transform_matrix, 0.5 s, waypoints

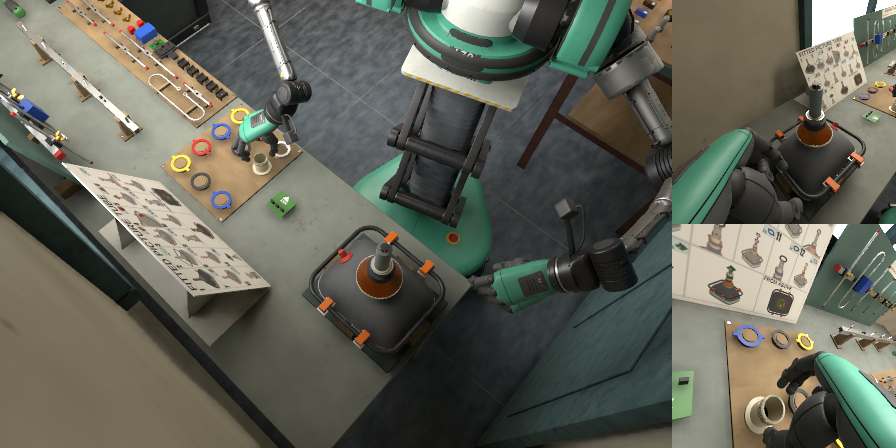R 348 -397 64, 0 0 -100, 54 -84 0, 48, tips 15 15 124, 23 78 125, 6 78 126, -10 40 66, -22 39 59. L 512 198 265, -30 -37 -88, -78 62 1, 21, tips 15 -21 125, 15 -72 125, 6 -43 74, -10 -40 66, -21 -39 60. Base. Camera 932 95 1152, -40 -19 -90, -42 91 0
right matrix: 0.842 0.540 0.005 0.348 0.540 -0.842 0.003 -0.397 0.005 0.000 -1.000 0.064; gripper: 0.048; thumb: 0.015 0.015 0.124; index: 0.023 0.078 0.125; middle: 0.006 0.078 0.126; ring: -0.010 0.040 0.066; little: -0.022 0.039 0.059
left matrix: -0.542 -0.785 -0.302 0.512 -0.692 0.620 -0.371 0.198 0.478 0.008 -0.878 0.265; gripper: 0.021; thumb: 0.015 -0.021 0.125; index: 0.015 -0.072 0.125; middle: 0.006 -0.043 0.074; ring: -0.010 -0.040 0.066; little: -0.021 -0.039 0.060
base: 0.000 0.000 0.000

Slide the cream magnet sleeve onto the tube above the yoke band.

right matrix: 0.842 0.540 0.006 0.349 0.540 -0.842 0.002 -0.397 0.006 0.001 -1.000 0.040; little: -0.021 0.039 0.059
left matrix: -0.542 -0.784 -0.302 0.512 -0.691 0.620 -0.371 0.198 0.478 0.008 -0.878 0.265; little: -0.021 -0.039 0.059
